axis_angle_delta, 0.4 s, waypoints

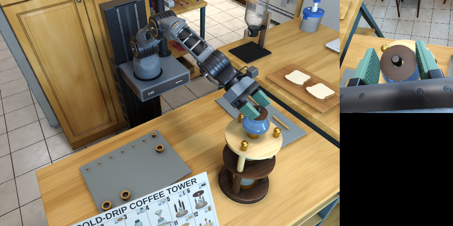R 795 48 1264, 83 27 -50, 31 -95 0, 58. Base. Camera 1201 -455 1837, -65 32 -69, 50 86 -7

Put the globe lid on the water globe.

position: 0.1 0.0 -0.2; rotation: -0.40 0.92 0.03 0.5; gripper: 7.1
base: 0.0 0.0 0.0
